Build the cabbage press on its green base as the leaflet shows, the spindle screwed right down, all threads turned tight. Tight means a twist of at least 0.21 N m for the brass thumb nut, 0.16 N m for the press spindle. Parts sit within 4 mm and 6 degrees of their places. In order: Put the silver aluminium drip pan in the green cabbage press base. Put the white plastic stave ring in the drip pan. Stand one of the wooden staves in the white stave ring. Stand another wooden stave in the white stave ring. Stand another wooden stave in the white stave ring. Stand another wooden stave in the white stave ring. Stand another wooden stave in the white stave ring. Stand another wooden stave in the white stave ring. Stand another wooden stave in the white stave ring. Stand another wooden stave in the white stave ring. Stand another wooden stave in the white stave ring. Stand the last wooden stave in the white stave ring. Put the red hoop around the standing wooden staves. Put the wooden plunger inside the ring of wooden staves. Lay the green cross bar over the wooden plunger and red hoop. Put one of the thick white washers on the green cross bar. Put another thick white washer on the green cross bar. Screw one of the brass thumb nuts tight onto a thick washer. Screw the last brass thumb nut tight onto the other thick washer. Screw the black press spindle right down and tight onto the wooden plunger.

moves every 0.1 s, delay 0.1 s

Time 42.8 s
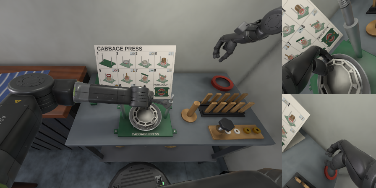C551 R590578369500600500478500598014t514532624i523562626m507561625r490540566l479540559e627545276 L508630335500600497471497404014t515467624i524438625m506438625r490458556l478458551e423565302 E491549

L501500499
hold
L500501499
hold
hold
L498500499
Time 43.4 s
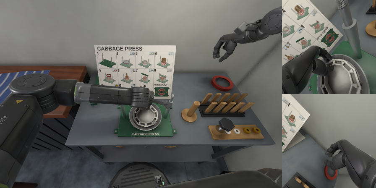C551 R590578369500600500478500598014t514532624i523562626m507561625r490540566l479540559e627545276 L508631335500600498471498404014t515467624i524438625m506438625r490458556l478458551e423565302 E491549

L498501499t502477491i499511496m499510496
Lt501492498i500504499m500504499
Lt500501500i500499500m500499500
Lt500501500i499498500
Lt500501500i499498500m500497500
Lt500502500i500498500m500497500
L498500500i500498500m500496501
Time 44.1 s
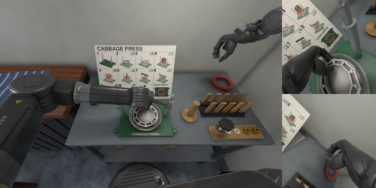C551 R590578369500600500478500598014t514532624i523562626m507561625r490540566l479540559e627545276 L508631335500600498470498405020t515471625i523435625m506438624r490458556l478458551e423565302 E491549

Li500499500m500496501
Lm500496501
L498499499i500501500m500495501
L498498498t500503500i500498500m500492501r500500501
L498495499m500491502r500502503l500500503
L499493499t500503500i500497500m500491502r500502506l501502505
L499487500r500501504l500501503e500490502
